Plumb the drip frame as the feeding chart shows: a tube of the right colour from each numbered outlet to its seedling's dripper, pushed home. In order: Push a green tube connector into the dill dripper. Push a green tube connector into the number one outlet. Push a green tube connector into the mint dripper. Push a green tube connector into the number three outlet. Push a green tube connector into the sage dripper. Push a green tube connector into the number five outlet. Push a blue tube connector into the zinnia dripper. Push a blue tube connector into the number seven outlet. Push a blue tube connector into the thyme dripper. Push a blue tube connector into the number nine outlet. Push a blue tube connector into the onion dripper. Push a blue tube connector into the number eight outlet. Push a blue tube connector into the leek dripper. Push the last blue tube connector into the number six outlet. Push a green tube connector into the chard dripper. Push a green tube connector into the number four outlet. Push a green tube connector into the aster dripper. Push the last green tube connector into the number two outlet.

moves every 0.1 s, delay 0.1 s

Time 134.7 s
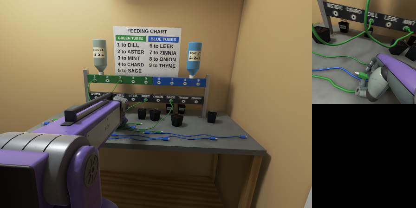C516 R437602468456590506527507596009t518528604i518567604m506536587r492531578l482532570e453555412

hold
Rt500502500i500500501
Rt500505501i500496501
Rt500505500
Ri500496500
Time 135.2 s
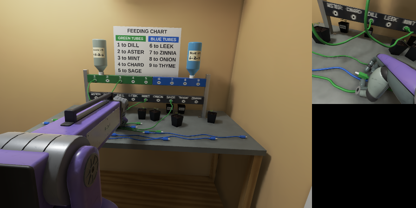C516 R437602468456590506527507596007t518529604i518566604m506536587r492531578l482532570e453555412

Rt499503500i500496500
Ri501495499
Rt499503500i500501500
Rt500503499i501496498m500500499r500500499
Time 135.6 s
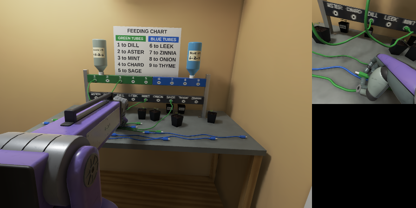C516 R437602468456590506527507596001t518533604i518561605m506536587r492531578l482532570e453555412

Rt501512494i502488493m500499497r500499497l501500497
Rt502519489i504481487m500498496r500499496l502499496
Rt502521487i504481486m500498496r500499496
Rt502522487i504483488m500498496r500499496l502499496
